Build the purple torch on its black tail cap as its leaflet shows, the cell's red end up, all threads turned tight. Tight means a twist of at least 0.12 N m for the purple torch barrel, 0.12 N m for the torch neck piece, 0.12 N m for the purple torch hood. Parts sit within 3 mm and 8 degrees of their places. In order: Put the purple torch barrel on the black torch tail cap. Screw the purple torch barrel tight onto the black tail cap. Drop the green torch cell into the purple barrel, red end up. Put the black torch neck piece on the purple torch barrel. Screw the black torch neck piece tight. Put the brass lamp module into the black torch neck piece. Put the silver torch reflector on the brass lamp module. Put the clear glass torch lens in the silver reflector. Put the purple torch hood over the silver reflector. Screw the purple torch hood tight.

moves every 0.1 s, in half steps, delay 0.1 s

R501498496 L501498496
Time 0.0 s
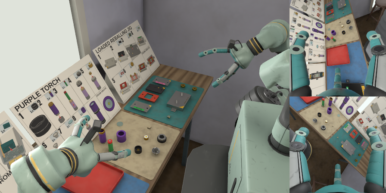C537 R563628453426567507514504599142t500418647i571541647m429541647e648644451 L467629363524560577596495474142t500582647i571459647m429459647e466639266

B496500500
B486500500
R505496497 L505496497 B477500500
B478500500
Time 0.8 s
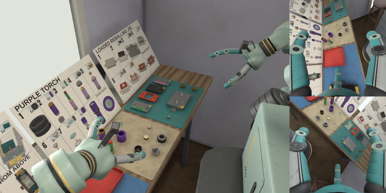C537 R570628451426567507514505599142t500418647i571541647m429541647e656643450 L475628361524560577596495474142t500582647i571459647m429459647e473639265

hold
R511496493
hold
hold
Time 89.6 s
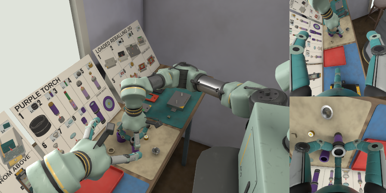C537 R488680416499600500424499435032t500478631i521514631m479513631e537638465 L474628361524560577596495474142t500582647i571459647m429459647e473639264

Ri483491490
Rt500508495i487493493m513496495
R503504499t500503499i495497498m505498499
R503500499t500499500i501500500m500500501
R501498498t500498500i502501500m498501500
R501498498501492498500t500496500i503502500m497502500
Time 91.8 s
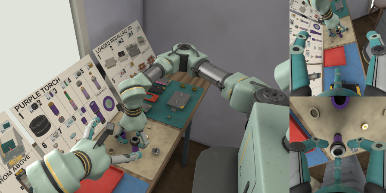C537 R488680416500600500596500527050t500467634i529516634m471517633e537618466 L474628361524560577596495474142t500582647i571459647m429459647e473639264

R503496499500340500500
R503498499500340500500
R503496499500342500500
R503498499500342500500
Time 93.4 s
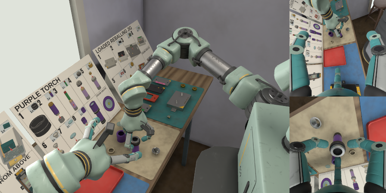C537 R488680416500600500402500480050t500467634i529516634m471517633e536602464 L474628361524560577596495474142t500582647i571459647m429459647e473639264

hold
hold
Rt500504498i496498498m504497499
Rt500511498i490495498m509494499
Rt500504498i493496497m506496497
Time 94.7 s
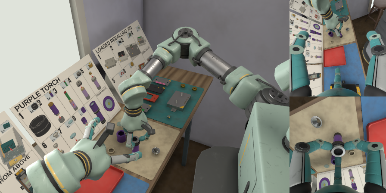C537 R488680416500600500402500478032t500477632i522512631m480513631e536602464 L474628361524560577596495474142t500582647i571459647m429459647e473639264

Rt500515491i481490488m518488488
Rt500514491i482491489m517489488
Rt500514492m516489489
Rt500513492m516490489
Ri483492490m515490490
R503506499t500512493i484492491
R504512499500506500500
R504512499500544500500m514491491
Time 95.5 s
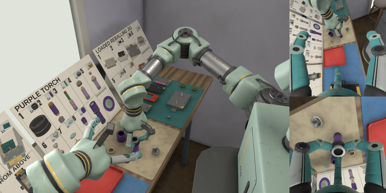C537 R488680416500600500402500478032t500477632i522512631m480513632e536602464 L474628361524560577596495474142t500582647i571459647m429459647e473639264

R504512499501590498500i484493491
R504512499501630498500
R503512499501650498500
R503512499500658500500
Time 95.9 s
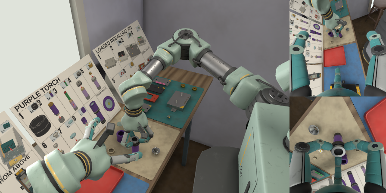C537 R488680416499600500402499520032t500477632i522513631m479513631e536604464 L474628361524560577596495474142t500582647i571459647m429459647e473639264

R503512497500660500500m515490490
R503512497500662500500t500513492i483492490m516490490
R503510499498662499500
R503510499498662499500
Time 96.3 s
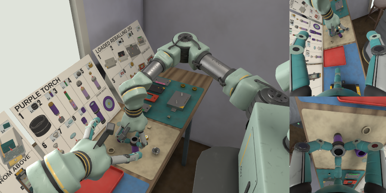C537 R488680415499600501448499585032t500477632i522513631m479513631e536607465 L474628361524560577596495474142t500582647i571459647m429459647e473639264

R503510499498662499500
R501510498499662497500
R501510498499662497500i482493491
R500510500498660499500
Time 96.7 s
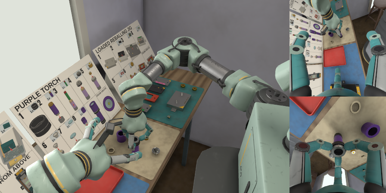C537 R488680415499600500528500596032t500478632i522513631m479513631e536612466 L474628361524560577596495474142t500582647i571459647m429459647e473639264

R502510501500660500500
R502510501500660500500
R502510501500662500500
R502510501500662500500
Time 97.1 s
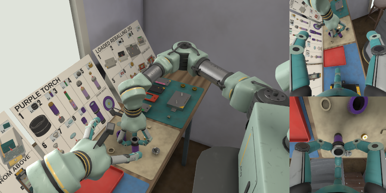C537 R488680415500600501590500544032t500478632i522513631m479513631e536616466 L474628361524560577596495474142t500582647i571459647m429459647e473639264

R502510501500662500500
R502510501498662499500
R501510503500662500500
R503510503500662500500i483494492m515490491
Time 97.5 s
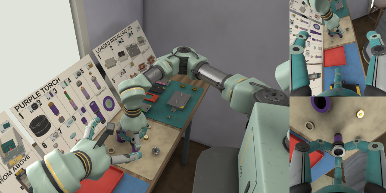C537 R488680415500600500593500463032t500478632i522513631m479513631e536622466 L474628361524560577596495474142t500582647i571459647m429459647e473639264

R504510501500662500500e501556496
R504510501500660500500
R504510501500660500500
R504510501500660500500
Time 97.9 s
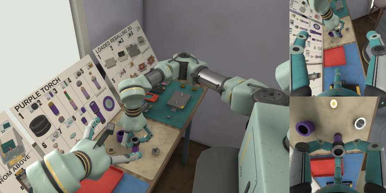C537 R488680416500600500536500407032t500478632i521513631m479513631e537628466 L474628361524560577596495474142t500582647i571459647m429459647e473639264

R504510501500662500500
R504510499502662501500
R504508499502654501500
R504508499501616498500
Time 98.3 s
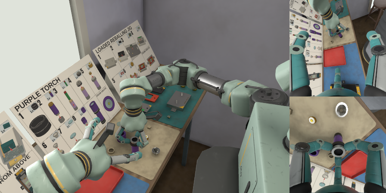C537 R488681416500600500455500410032t500478632i521513631m479513631e537635465 L474628361524560577596495474142t500582647i571459647m429459647e473639264

R504508499501570498500
hold
hold
Ri483495492
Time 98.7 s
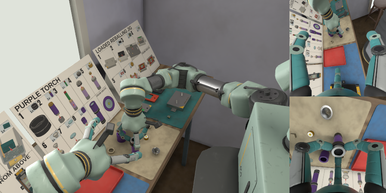C537 R488681416500600500424500435032t500478632i521513631m479513631e537638464 L474628361524560577596495474142t500582647i571459647m429459647e473639264

hold
Rt500509495i487496495m512493494
R502504501t500503498i495498498m505497498
R502498501t500499500i501500500m500500501
R501498498t500498500i502501500m498501500
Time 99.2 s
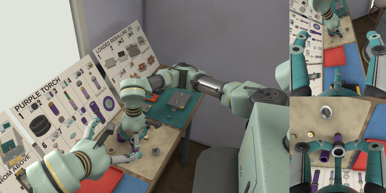C537 R488681416500600500424500435032t500478632i521513631m479513631e537638464 L474628361524560577596495474142t500582647i571459647m429459647e473639264

R501498498500494500500t500496500i503502500m497502500
R501498496500458500500t500496500i504502501m496502500
R501498498500416500500t500491502i507504505m493503503
R501496498500380500500t500493502i504502503m495502502
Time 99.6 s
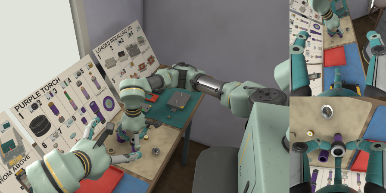C537 R488681416500600500430500429041t500473632i525515631m476515632e536638464 L474629361524560577596495474142t500582647i571459647m429459647e473639264

R503496499500362500500
R503496499500356500500t500499500
R503498499500354500500
R503498499500354500500
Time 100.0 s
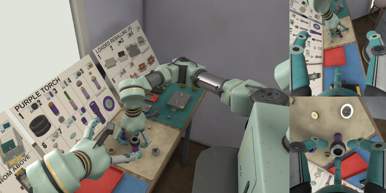C537 R488681416500600500492500400050t500467634i528517634m472517634e536632465 L474628361524560577596495474142t500582647i571459647m429459647e473639264

R503498499500354500500
R503496499499352502500
R503496499499352502500
R500496500500352500500
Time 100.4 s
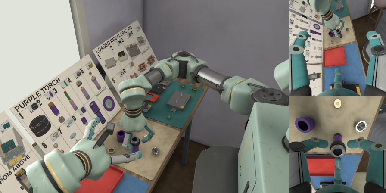C537 R488681416500600500570500429050t500467633i528517634m472517634e537625466 L474628361524560577596495474142t500582647i571459647m429459647e473639264

R503498499500352500500
R501498498500354500500
R503498499500354500500
R503498499500354500500
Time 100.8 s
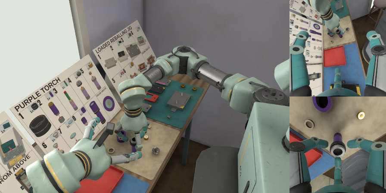C537 R488681416500600500599500488050t500467633i528517634m472517634e537621466 L474628361524560577596495474142t500582647i571459647m429459647e473639264

R502496501500360500500
R503496499500394500500
R503498499500436500500
R501498498
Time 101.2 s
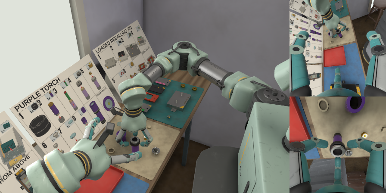C537 R488680416500600500585500553050t500467633i528517634m472517634e537616466 L474628361524560577596495474142t500582647i571459647m429459647e473639264

hold
hold
hold
Rt500504499i497498499m504498499
Rt500512499i490494499m510494499
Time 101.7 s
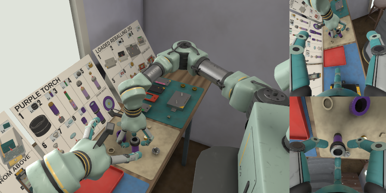C537 R488681416500600500581500559050t500467633i528517634m472517634e536616466 L474628361524560577596495474142t500582647i571459647m429459647e473639264

Rm510494499
Ri495497499m505497500
Rt500504498i495497496m505497497
Rt500511493i485491489m514491490
